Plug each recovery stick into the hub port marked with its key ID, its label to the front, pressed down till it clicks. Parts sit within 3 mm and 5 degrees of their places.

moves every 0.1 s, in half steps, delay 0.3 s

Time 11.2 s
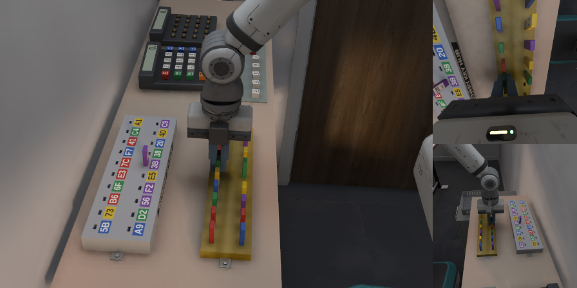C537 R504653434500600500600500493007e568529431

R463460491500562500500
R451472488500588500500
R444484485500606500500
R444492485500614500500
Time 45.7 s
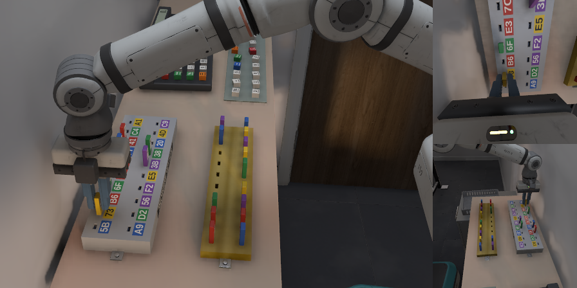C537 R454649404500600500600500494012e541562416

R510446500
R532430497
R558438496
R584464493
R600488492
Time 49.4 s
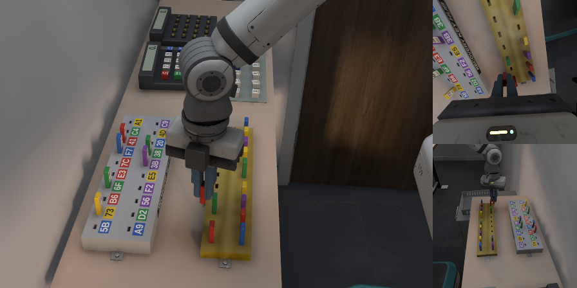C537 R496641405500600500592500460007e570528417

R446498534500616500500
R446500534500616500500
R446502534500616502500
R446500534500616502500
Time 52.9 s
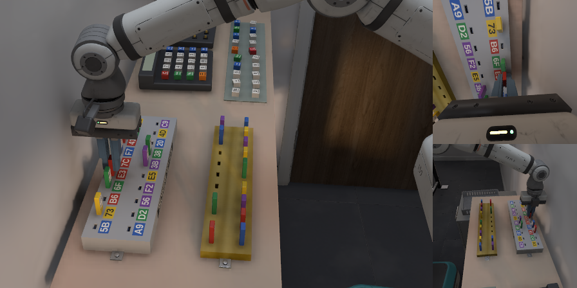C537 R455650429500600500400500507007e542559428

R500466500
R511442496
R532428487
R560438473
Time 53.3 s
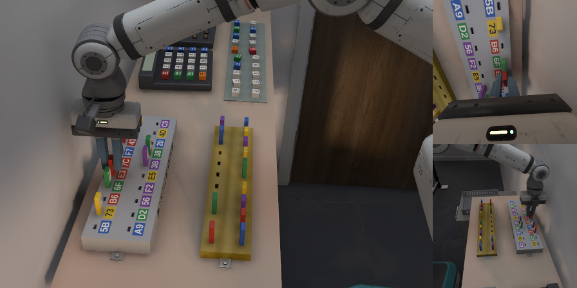C537 R455649429500600500400500507013e542558428

R582466463
R595490458
R600498459
R601500457
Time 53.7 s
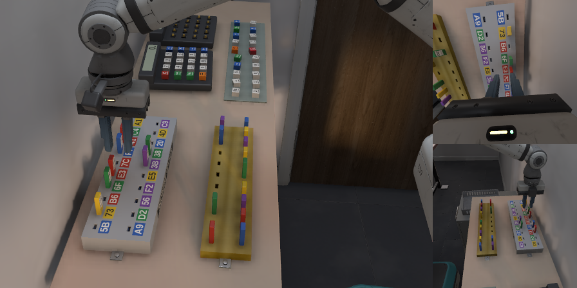C537 R462636426499600500400499507023e549547427

R599502457
R592508461500500498500
R581516467
R562528473
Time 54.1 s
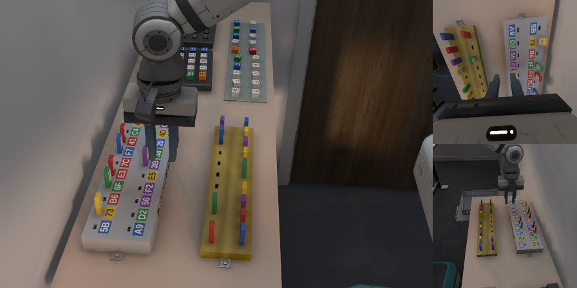C537 R482635418499600500400499507023e564532423

R539536482
R520536490
R509528496
R502516500
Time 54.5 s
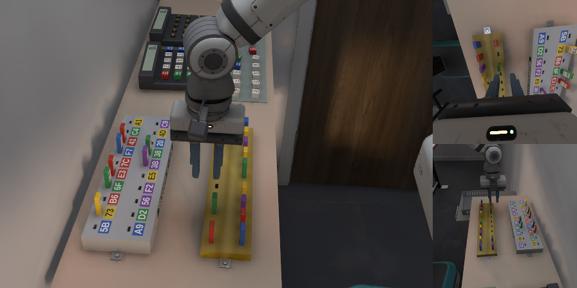C537 R500639411500600500400500507023e573525420

hold
R500502500
hold
hold
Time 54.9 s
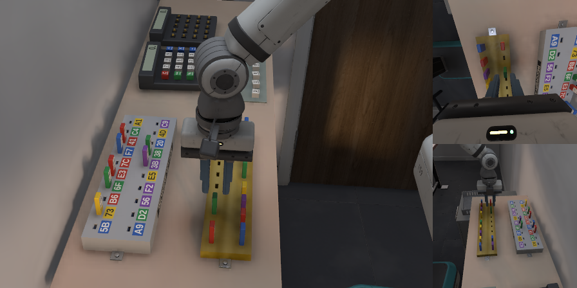C537 R502645409500600500400500507023e572526419

hold
R500518502
R500536502
R500542500
R500534500500500500477
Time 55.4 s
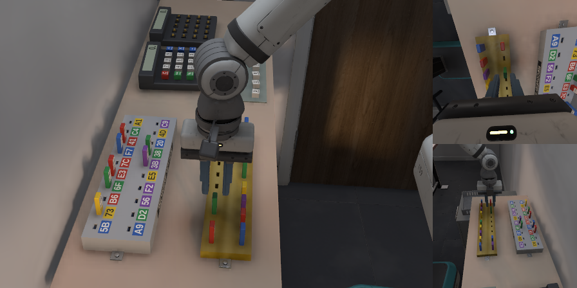C537 R502645409500600500400500507023e572526419

R502520500
hold
hold
hold
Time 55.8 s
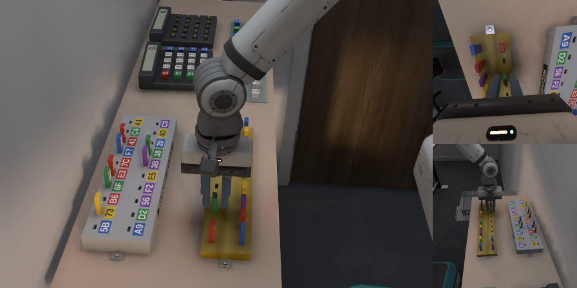C537 R502653409500600500400500507016e568529419

hold
R502496500
R502484500
R500470500
R498460500500494500500
R494460499500484500500
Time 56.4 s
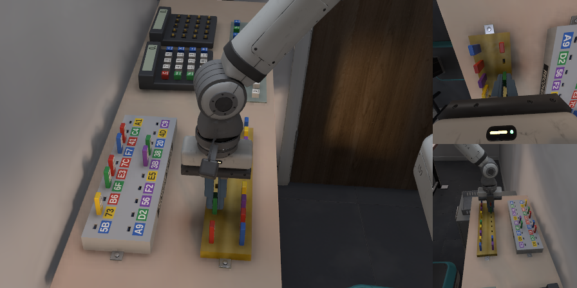C537 R502653409500600500400500507007e567530419

R485466497500460500500
R477470497500434500500
R471476496500414500500
R466482495500400500500
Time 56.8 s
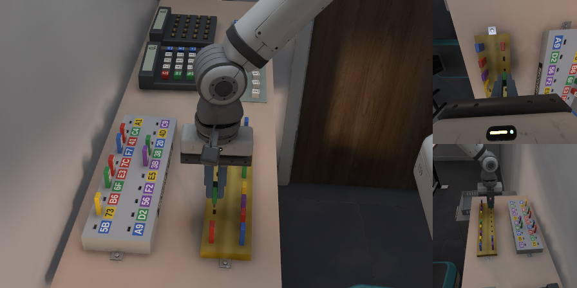C537 R502646409500600500400500502007e571527419

R462488494500394500500
R460492494500394500500
R462494494500394500500
R462496494500394500500
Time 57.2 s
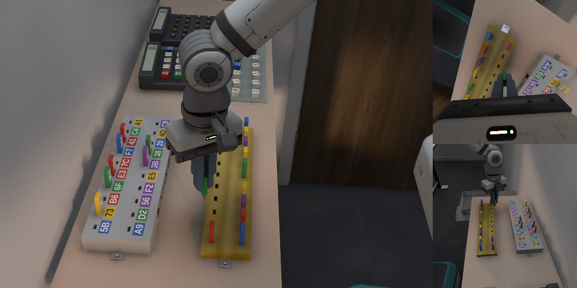C537 R496641408500600500416500446007e570528419

R462498494500394502500
R460500494500392502500
R460500494500392500500
R462500494500394500500
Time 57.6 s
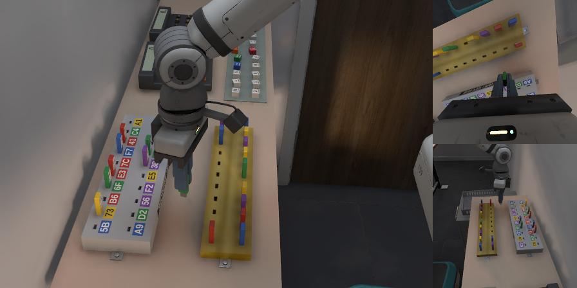C537 R488639407500600500477500403007e565532418

R462502494500394502500
R462502494500394502500
R460504494500396500500
R462508494500406500500
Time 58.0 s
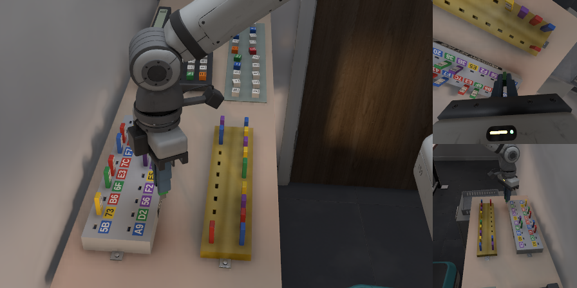C537 R479639406500600500552500415007e559537417

R468518494500430502500
R475522497500456502500
R485522499500478500500
R494518499
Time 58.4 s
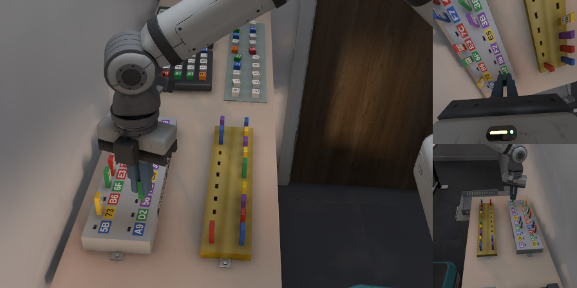C537 R471640404500600500596499472007e554543417

R500510500
hold
hold
hold
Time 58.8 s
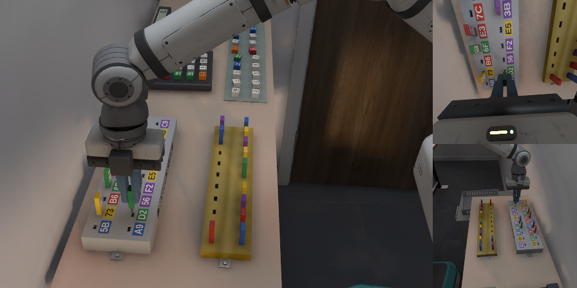C537 R467645404500600500600500493007e550548416

R502508500
R502516500
R500522500
R500524500
R502526502
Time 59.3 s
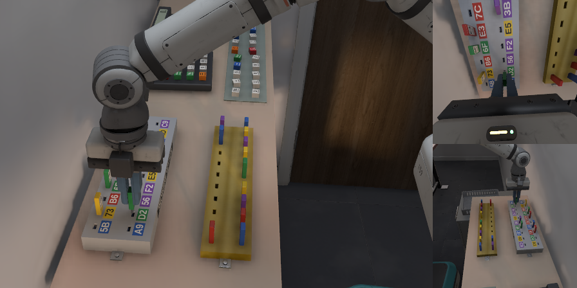C537 R468646404500600500600500493007e550548416

R502528502
R502524502
R502522502
R502512502
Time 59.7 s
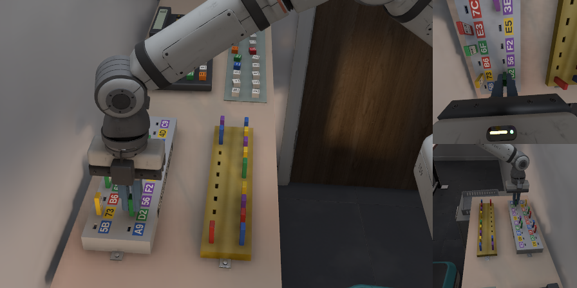C537 R467650403499600499600501493007e549549416

R502500502
R502498502
hold
hold
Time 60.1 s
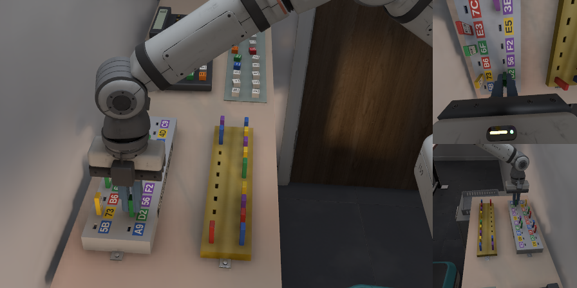C537 R467650403499600500600501493007e549549416

R502498502500498500510
R500500500500498500509
hold
hold
hold
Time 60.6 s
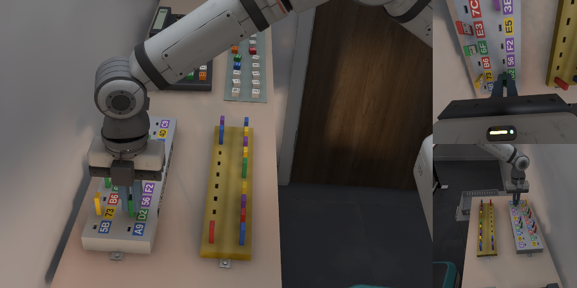C537 R467650403500600500600500493007e549549416

R502496500500500500507
R500478500
R502456500
R518434496
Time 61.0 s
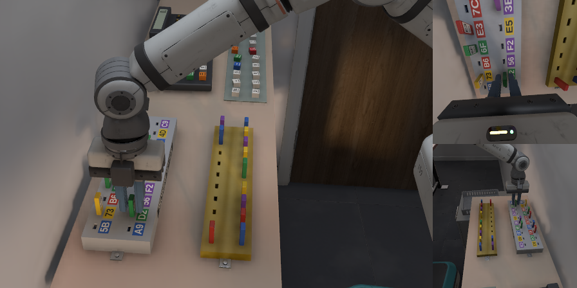C537 R467650403500600500600500493016e549549416

R538428488
R567446478
R588476472
R596496468
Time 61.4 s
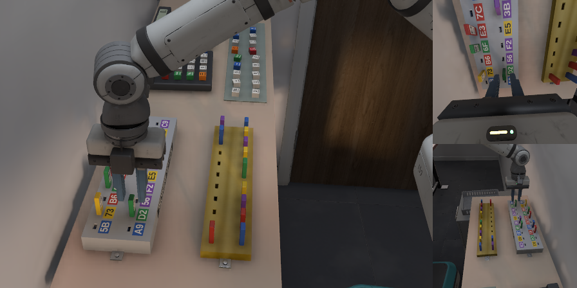C537 R469642403500600500600500493023e552545416

R594504469
R582516473
R567528478
R544536487
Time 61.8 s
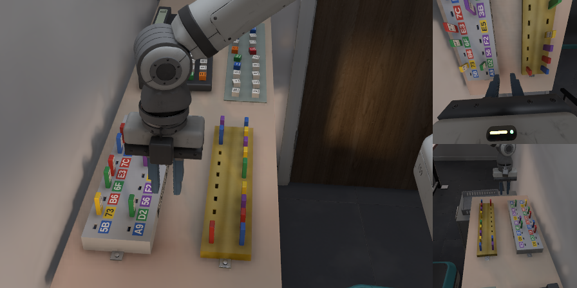C537 R485635398499600500600501493023e565532415

R527538492
R511530496
R504520499
R500510500
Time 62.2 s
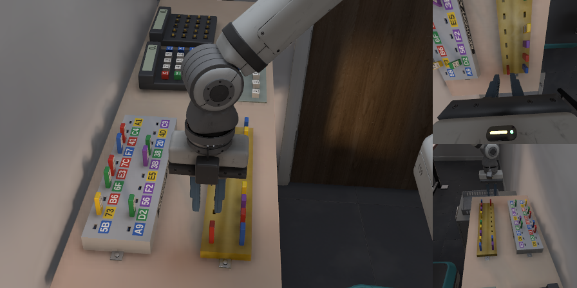C537 R500640393499600500600501493023e572527413

hold
R500500500
hold
hold
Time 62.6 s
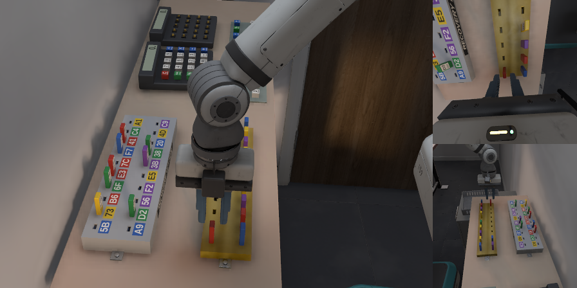C537 R501645393500600500600500493023e571528412

hold
R500518500
R500536500
R500542500
R500534500
R500520500
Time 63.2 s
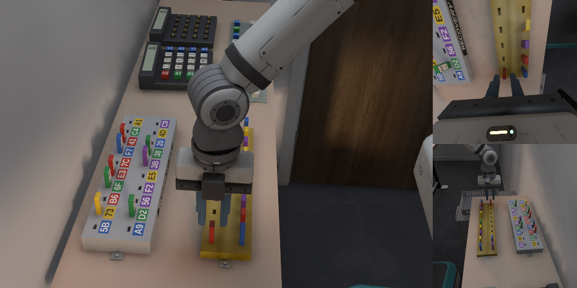C537 R501648393500600500600500493023e570529412

hold
hold
R500498500500500500477
hold
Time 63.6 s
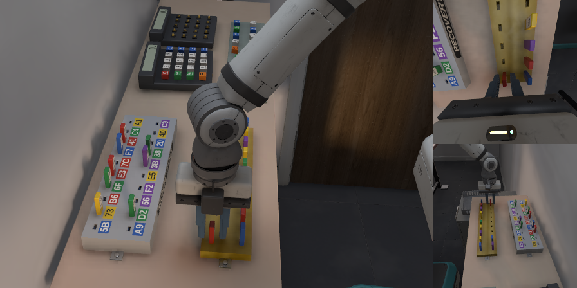C537 R501654393500600500600500493023e566532411

hold
hold
hold
hold
R500496502
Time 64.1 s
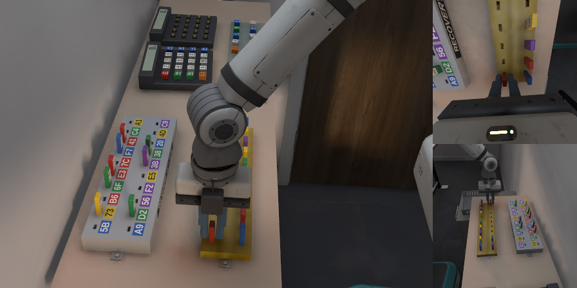C537 R501653393500600500600500493010e566532411

R500478502
R498454502
R483434518
R464428536
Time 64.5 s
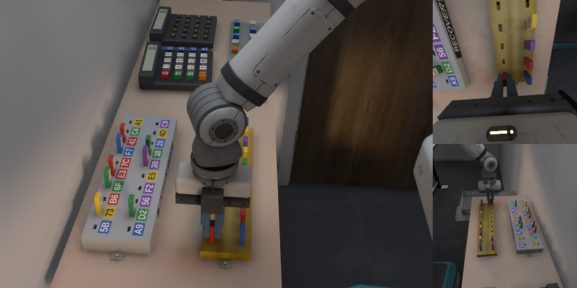C537 R501653393500600500600500493007e566532411

R444446556
R431468569
R424490575
R422498577
